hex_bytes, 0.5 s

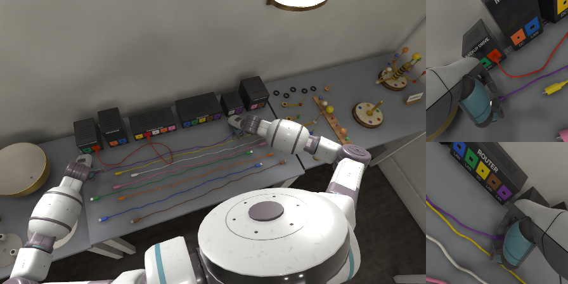R 212 1265 735, 13 99 -1, -48 7 87, 5, tips 24 40 133, 26 77 135, 9 55 93. L -510 1244 468, -6 99 -10, 39 -7 -92, 5, tips 24 -40 133, 26 -77 135, 9 -55 93. Base. Camera 1269, 6 88 47, 100 -7 0

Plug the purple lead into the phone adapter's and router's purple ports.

8568058507F88087BCF5D7FF80180F8008008008008008008597E692D8017E57FDF50800800800800800800800800800800800800
